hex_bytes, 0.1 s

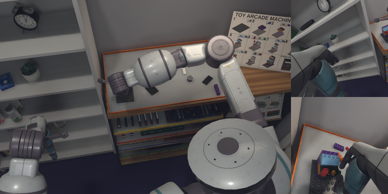R -87 1118 800, 2 100 7, 39 -7 92, 9, tips 24 37 133, 26 79 136, 9 54 92. L -370 908 406, 0 100 0, 47 0 -88, 119, tips 21 14 152, 30 -130 154, 6 -130 154. Camera 1183, 0 83 55, 100 0 0

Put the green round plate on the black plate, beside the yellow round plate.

8037FA7BE81B7F57FFEB7800800800800800800800800800800800800800800800000800800800800800800800800800
